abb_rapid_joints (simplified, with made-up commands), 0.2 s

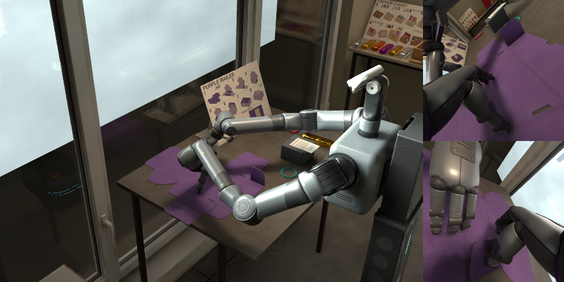R joints 69 17 -58 55 68 -53 -3, 716 55 32, 0 0 -100, 66 75 0, 11, tips 17 16 108, 25 42 64, 6 44 75, -13 40 67. L joints 43 35 -25 78 82 -85 -61, 621 151 16, 3 -3 -100, -1 100 -3, 96, tips 17 13 121, 29 -106 123, 6 -107 125, -18 -107 121. Torso joints 577. Camera -401 1478 1263, 51 -68 -53, -80 -60 0
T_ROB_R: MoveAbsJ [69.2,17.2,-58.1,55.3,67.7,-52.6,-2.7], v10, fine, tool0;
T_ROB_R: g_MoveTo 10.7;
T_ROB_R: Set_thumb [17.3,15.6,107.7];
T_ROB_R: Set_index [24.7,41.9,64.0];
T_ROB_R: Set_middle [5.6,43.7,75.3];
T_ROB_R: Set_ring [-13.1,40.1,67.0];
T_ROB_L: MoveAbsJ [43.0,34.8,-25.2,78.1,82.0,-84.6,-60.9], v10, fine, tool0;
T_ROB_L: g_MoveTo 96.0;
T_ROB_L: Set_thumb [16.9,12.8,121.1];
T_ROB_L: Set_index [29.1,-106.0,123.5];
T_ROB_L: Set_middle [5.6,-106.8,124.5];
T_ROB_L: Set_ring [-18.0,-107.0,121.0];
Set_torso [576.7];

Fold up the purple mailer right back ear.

T_ROB_R: MoveAbsJ [69.1,13.9,-58.5,49.9,68.2,-50.1,-5.2], v150, fine, tool0;
T_ROB_R: g_MoveTo 11.1;
T_ROB_R: Set_thumb [17.2,15.1,108.2];
T_ROB_R: Set_index [24.3,41.6,64.3];
T_ROB_R: Set_middle [5.6,43.6,75.3];
T_ROB_R: Set_ring [-13.1,40.1,67.3];
T_ROB_L: MoveAbsJ [43.4,33.5,-27.1,75.1,80.9,-84.2,-61.8], v60, fine, tool0;
T_ROB_L: g_MoveTo 87.8;
T_ROB_L: Set_thumb [18.3,8.3,122.1];
T_ROB_L: Set_middle [5.6,-102.8,127.2];
Set_torso [575.6];
